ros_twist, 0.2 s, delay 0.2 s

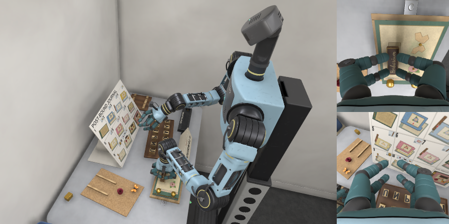R 483 -82 197, 71 27 -65, 36 -93 0, 16, tips 19 -16 131, 19 16 131, -19 16 131, -19 -16 131. L 326 92 39, 0 0 -100, -100 -2 0, 12, tips 18 14 108, 19 -14 108, -19 -14 108, -19 14 108. Base. Camera 254 830 1083, 9 -76 -64, -98 -19 9

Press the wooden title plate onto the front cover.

right_twist: {linear: {x: 0.000, y: 0.000, z: 0.000}, angular: {x: 0.00, y: 0.00, z: 0.00}}
right_gripper: {position: 0.016}
right_thumb: {thumb_x: 0.000, thumb_y: 0.000, thumb_z: 0.000}
right_index: {index_x: 0.000, index_y: 0.000, index_z: 0.000}
right_middle: {middle_x: 0.000, middle_y: 0.000, middle_z: 0.000}
right_ring: {ring_x: 0.000, ring_y: 0.000, ring_z: 0.000}
left_twist: {linear: {x: -0.003, y: -0.001, z: -0.003}, angular: {x: 0.00, y: 0.00, z: 0.00}}
left_gripper: {position: 0.000}
left_thumb: {thumb_x: 0.000, thumb_y: 0.000, thumb_z: 0.000}
left_index: {index_x: 0.000, index_y: 0.000, index_z: 0.000}
left_middle: {middle_x: 0.000, middle_y: 0.000, middle_z: 0.000}
left_ring: {ring_x: 0.000, ring_y: 0.000, ring_z: 0.000}
cmd_vel: {linear: {x: 0.000, y: 0.000}, angular: {z: 0.00}}
